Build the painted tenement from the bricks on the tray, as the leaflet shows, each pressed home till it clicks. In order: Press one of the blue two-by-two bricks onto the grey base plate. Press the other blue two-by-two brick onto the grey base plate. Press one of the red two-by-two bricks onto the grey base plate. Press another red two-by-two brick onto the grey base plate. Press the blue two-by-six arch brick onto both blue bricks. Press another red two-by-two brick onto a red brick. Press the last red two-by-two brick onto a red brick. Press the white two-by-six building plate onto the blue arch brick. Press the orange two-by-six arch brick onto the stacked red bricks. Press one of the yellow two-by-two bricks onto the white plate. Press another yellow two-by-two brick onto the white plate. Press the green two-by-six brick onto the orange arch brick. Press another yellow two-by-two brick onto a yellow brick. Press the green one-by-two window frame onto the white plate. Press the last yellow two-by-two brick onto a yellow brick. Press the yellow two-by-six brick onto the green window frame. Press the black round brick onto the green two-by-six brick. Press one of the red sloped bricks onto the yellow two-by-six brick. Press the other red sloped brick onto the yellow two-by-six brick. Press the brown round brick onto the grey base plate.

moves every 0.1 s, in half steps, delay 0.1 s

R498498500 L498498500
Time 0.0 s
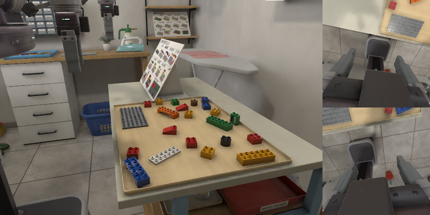C521 R444525393501600500525500403094e406409394 L447513485500600500525500403094e395409485

B501499503
B503495512
B506489523
B510483535
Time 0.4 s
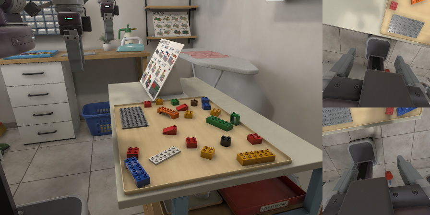C521 R445525395501600500527500404094e408409394 L446513487500600500527500404094e395409485

B513479546
B515475556
B518471564
B520468571
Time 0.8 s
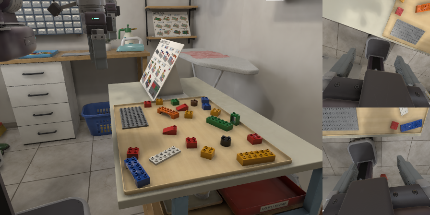C521 R461525403501600500543500410094e424409396 L446513493500600500543500410094e396409484

B521467575
B522466578
B523465580
B523464579
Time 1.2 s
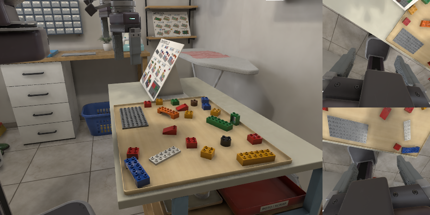C521 R476525416500600500560500420094e439409401 L444513502500600500560500420094e397409483

B522466576
B521468572
B519471566
B516474557
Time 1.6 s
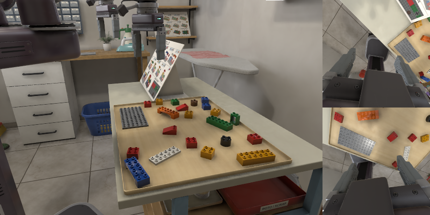C521 R491525434500600500576500435094e458409411 L441513510500600500576500435094e398409481

B513478548
B510483538
B507488526
B503494513
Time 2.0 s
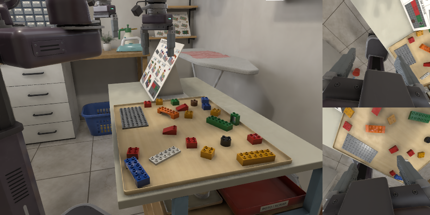C521 R498525446500600500584500446094e470409421 L437513515500600500584500446094e399409480

hold
hold
hold
hold
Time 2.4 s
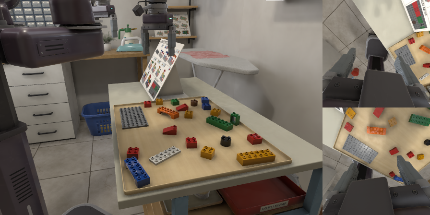C521 R497525447500600500585500447094e470408421 L436513516500600500585500447094e399409480

hold
R492494505499504502500 L512500500501508498500
R484486511499510502500 L523500501505518496500
R477480518497516501500 L537500502507528493500
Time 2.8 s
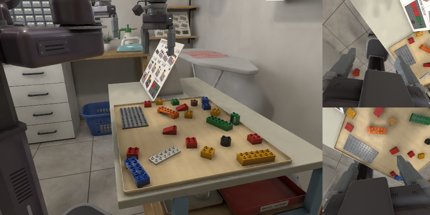C521 R497524448500600500584500445094e470408422 L439513516501600501582500443094e400409480

R472478522496520502500 L544500502508534491500
R469478523496520502500 L549500500510538492500
R469478523496520502500 L552500500510536492500
R467476522496520502500 L552500497510536492500
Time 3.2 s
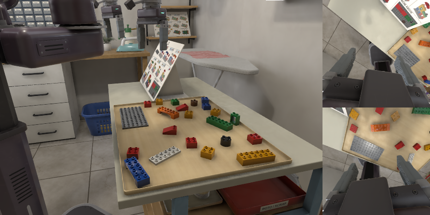C521 R490520453498600497574499432094e465406423 L450513516508599507563500423094e404412479

R468476520496520502500 L552498497510536492500
R467476519496520502500 L550498496510536492500
R467476519494520501500 L551498494510536492500
R465476518494520501500 L550498492513536491500
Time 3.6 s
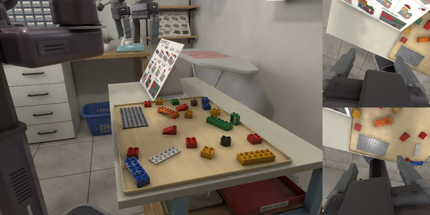C521 R483515458497600494563497422094e461405423 L461513516515598511540504409094e408414479

R464478515494520501500 L551496490513536491500
R465476514494520501500 L551496490511536493500
R465478514496518500500 L550496489511534493500
R469480511496516500500 L544496487511530493500
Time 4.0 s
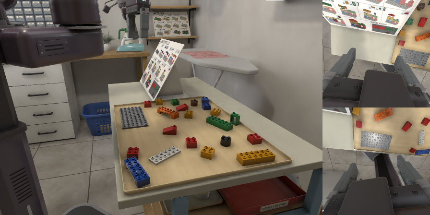C521 R477511461495599490552494415094e459404423 L471513514522596514518510402094e411415477

R476484508496512500500 L534496488509522494500
R486490503 L518496495504512498500
R493496500500502500500
L498498499
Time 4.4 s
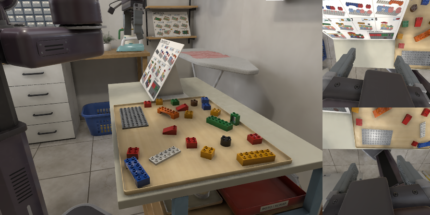C521 R473508462495599488546492411094e457403423 L478512512527595515505515401094e414417476

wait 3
L497498498
R497498498 L497496498
L497496498
hold
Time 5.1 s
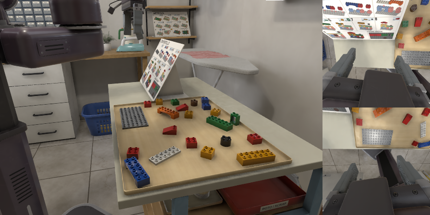C521 R473508462495599489546492411094e457403423 L477512512527595515505514401094e413416476

hold
hold
R518516502500502500500 L478500512499496502500
R540536504500504500500 L456500529498490503500
R560554507503506499500 L437500543497484505500
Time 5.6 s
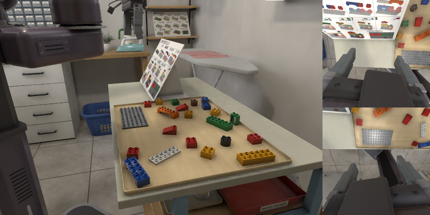C521 R475509462495599489545492411094e458403424 L476512513526595515506514401094e413416477

R571564507504508498460 L425502547496480507500
R577570506504510498460 L416500547495478508500
R579570505505510496460 L412500542495478508500
R581572506505510496482 L409498539495478508500
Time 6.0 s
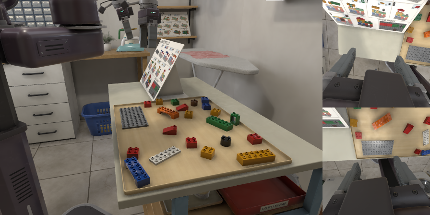C521 R491524464494599491539494408054e472414435 L459513524519597515521511403094e405413482

R581570506503510495500 L408498534493478507500
R581572506503512495500 L405500530492478509500
R581570506505510496500 L405500527492478509500
R583572507505510496500 L402498521492476509500
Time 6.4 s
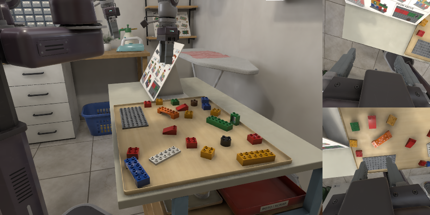C521 R508540466495600493531495405046e486427441 L440513531512599512536507407094e397411485

R581570506503510495500 L404496517493476507500
R581572506503510495500 L403498512493476507500
R583572507504510493500 L401498506490476508500
R583572507506510494500 L400496501490474508500
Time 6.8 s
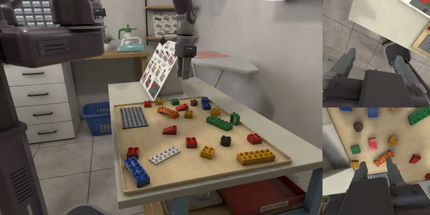C521 R526555467496600495524496403046e499443444 L420513535506600508551504414094e388409487

R581572506505510496500 L402496495490474508500
R578568507503510495500 L415496492491478506500
R571564507503510495500 L437496491492484505500
R553556505504510493500 L464498494495490504500
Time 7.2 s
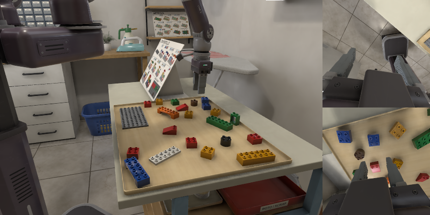C521 R541569469497600497518498402046e507457444 L403513535502600502564501423094e382407487

R536544504503510495500
R518524502
R504508500502502497500 L497498498
hold
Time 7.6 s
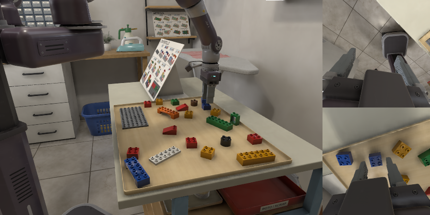C521 R549579469499600499512499401046e510470443 L399513534500600500567500426094e381407487

R498496499
hold
hold
R496506500500502500500
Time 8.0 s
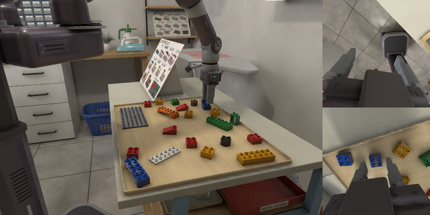C521 R549578469500600500512500401046e510469443 L398512534500600500567500426094e381407487

R493514500
R494522501
R497526501
R498522499
